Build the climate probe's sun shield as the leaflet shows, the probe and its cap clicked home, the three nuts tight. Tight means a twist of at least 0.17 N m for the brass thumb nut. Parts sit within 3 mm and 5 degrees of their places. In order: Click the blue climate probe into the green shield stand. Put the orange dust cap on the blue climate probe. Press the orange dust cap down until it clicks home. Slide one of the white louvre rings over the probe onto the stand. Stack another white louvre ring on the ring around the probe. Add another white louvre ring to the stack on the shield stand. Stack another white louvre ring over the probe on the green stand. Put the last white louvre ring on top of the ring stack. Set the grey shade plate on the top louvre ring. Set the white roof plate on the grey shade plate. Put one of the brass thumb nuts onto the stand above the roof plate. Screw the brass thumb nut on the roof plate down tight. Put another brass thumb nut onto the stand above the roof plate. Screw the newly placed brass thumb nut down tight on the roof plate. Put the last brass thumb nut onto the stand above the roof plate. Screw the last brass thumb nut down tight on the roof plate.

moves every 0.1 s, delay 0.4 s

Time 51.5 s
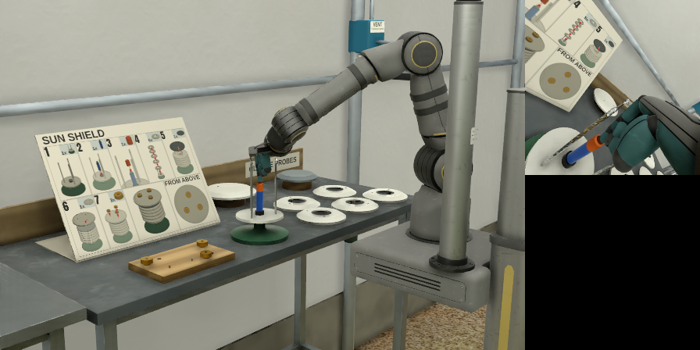C513 R499593647491596527467472590000t517537568i515536603m505537562e584518618

hold
R501502498
R502504496
R502504496
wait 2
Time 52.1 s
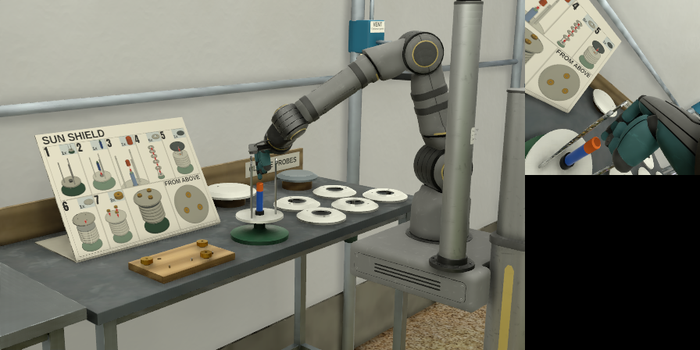C513 R499592646491596527467472590000t517537568i515538604m505537562e584518618

hold
hold
R500502501
R500503501
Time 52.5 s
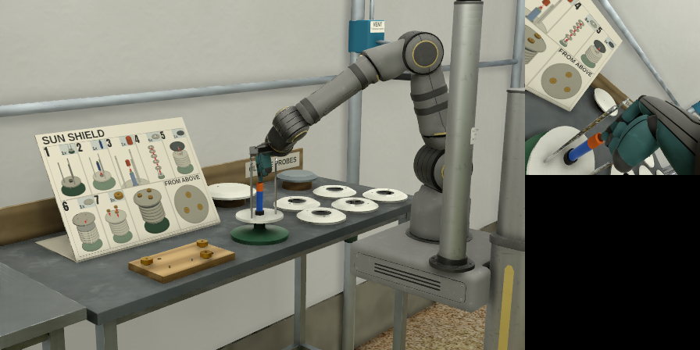C513 R500593645491596527467472590000t517537568i515538604m505537562e584518618

R500504501
R501503501
R501504501
Ri500502501
hold
Ri500502501
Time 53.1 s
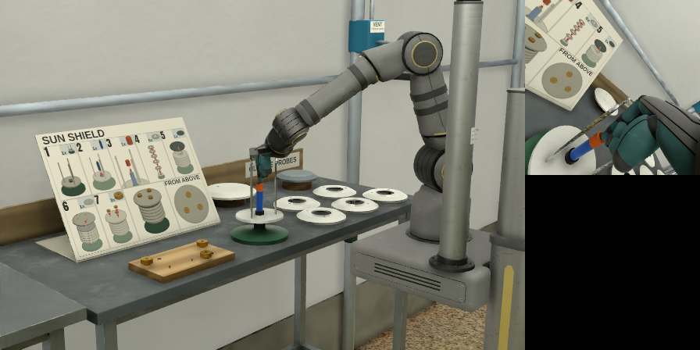C513 R500594645491596527467471590000t517537568i515538604m505537562e583518618

R500504501
hold
Ri499500500
R500504502
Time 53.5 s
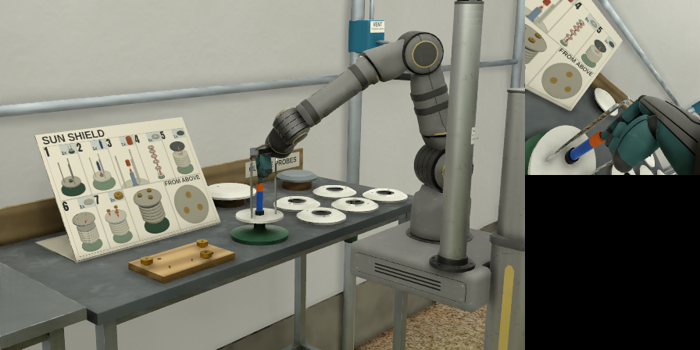C513 R500594645490596527467471590000t517537568i515541605m505537562e584518618

R500504503
R500504504
R500505504i500498499
R500504504
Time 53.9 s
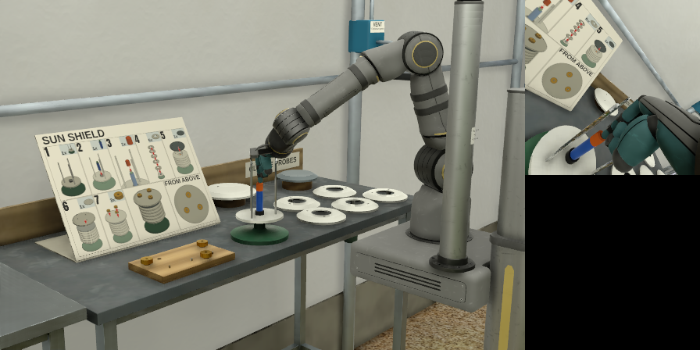C513 R500594645490596527467471590000t517537568i514542605m505537562e583518618

R500504504
R500505504
Ri500497499
hold
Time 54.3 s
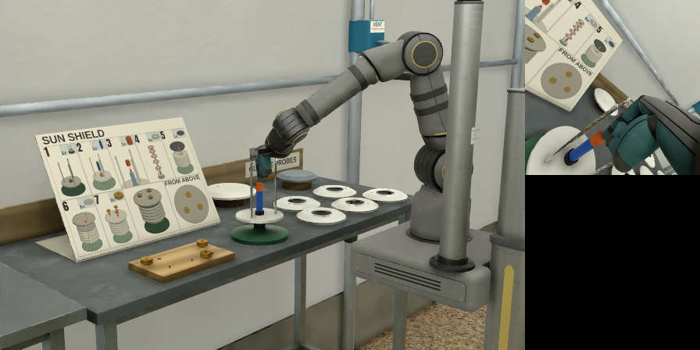C513 R500594646490596527467471590000t517537568i514542605m505537562e583518618

hold
R500501501
R500501502i500498499
R500499502
R501498502
R501497501i500499500
